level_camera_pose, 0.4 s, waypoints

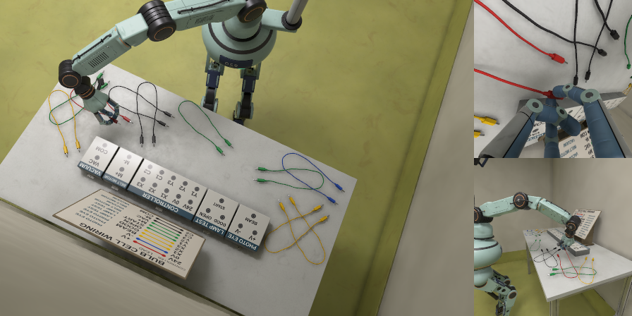R -325 1459 607, 42 87 -26, 72 -49 -49, 17, tips 0 28 99, 11 2 142, -11 2 142. Base. Camera 1531, 11 95 30, 99 -11 0
R419865402542587474572451451017t500500500i500500500m500500500 B500500500

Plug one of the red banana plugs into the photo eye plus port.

R405831415515599494581484444002t500500501i487499493m513498493
